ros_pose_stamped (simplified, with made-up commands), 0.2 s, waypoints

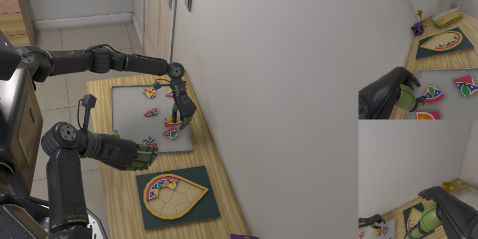R 387 -73 449, 33 65 -68, 87 -50 -6, 96, tips 15 -12 123, 21 106 124, 4 106 125, -13 107 122, -28 104 102. L 566 299 61, -15 -11 -98, -57 82 0, 14, tips 15 -26 124, 16 -68 126, 6 -43 74, -10 -40 66, -21 -39 59. Base. Camera 390 -673 1264, 12 63 -77, 99 -9 8
right_pose: {position: {x: 0.3874, y: -0.0733, z: 0.4488}, orientation: {x: -0.799, y: -0.450, z: -0.330, w: 0.223}}
right_gripper: {position: 0.0960}
right_thumb: {thumb_x: 0.0149, thumb_y: -0.0120, thumb_z: 0.1231}
right_index: {index_x: 0.0211, index_y: 0.1056, index_z: 0.1242}
right_middle: {middle_x: 0.0039, middle_y: 0.1063, middle_z: 0.1253}
right_ring: {ring_x: -0.0125, ring_y: 0.1067, ring_z: 0.1216}
right_little: {little_x: -0.0282, little_y: 0.1043, little_z: 0.1022}
left_pose: {position: {x: 0.5663, y: 0.2988, z: 0.0615}, orientation: {x: 0.297, y: -0.950, z: 0.029, w: 0.089}}
left_gripper: {position: 0.0144}
left_thumb: {thumb_x: 0.0152, thumb_y: -0.0260, thumb_z: 0.1244}
left_index: {index_x: 0.0157, index_y: -0.0675, index_z: 0.1258}
left_middle: {middle_x: 0.0059, middle_y: -0.0434, middle_z: 0.0738}
left_ring: {ring_x: -0.0095, ring_y: -0.0400, ring_z: 0.0660}
left_little: {little_x: -0.0213, little_y: -0.0391, little_z: 0.0594}
base: {forward: 0.0000, left: 0.0000, turn_left: 0.000}

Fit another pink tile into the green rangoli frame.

right_pose: {position: {x: 0.3873, y: -0.0733, z: 0.4489}, orientation: {x: -0.799, y: -0.450, z: -0.330, w: 0.223}}
left_pose: {position: {x: 0.5680, y: 0.3063, z: 0.0579}, orientation: {x: 0.287, y: -0.954, z: 0.023, w: 0.084}}
left_gripper: {position: 0.0149}
left_thumb: {thumb_x: 0.0154, thumb_y: -0.0259, thumb_z: 0.1244}
left_index: {index_x: 0.0155, index_y: -0.0674, index_z: 0.1257}
left_middle: {middle_x: 0.0058, middle_y: -0.0433, middle_z: 0.0738}
left_ring: {ring_x: -0.0096, ring_y: -0.0400, ring_z: 0.0658}
left_little: {little_x: -0.0211, little_y: -0.0391, little_z: 0.0595}
base: {forward: 0.0001, left: 0.0001, turn_left: 0.000}
